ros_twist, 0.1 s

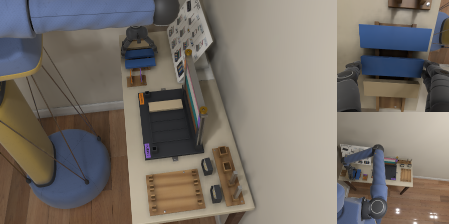R 580 171 894, 0 0 -100, -100 9 0, 152, tips 0 -91 177, 15 86 179, -15 86 179. Base. Camera 455 -1075 2066, 13 57 -81, 97 -22 0

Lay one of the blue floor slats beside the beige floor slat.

twist: {linear: {x: 0.000, y: -0.003, z: 0.013}, angular: {x: 0.00, y: 0.00, z: 0.00}}
gripper: {position: 0.140}
thumb: {thumb_x: 0.000, thumb_y: 0.014, thumb_z: 0.000}
index: {index_x: 0.000, index_y: -0.015, index_z: -0.008}
middle: {middle_x: 0.000, middle_y: -0.017, middle_z: -0.006}
cmd_vel: {linear: {x: 0.000, y: 0.000}, angular: {z: 0.00}}
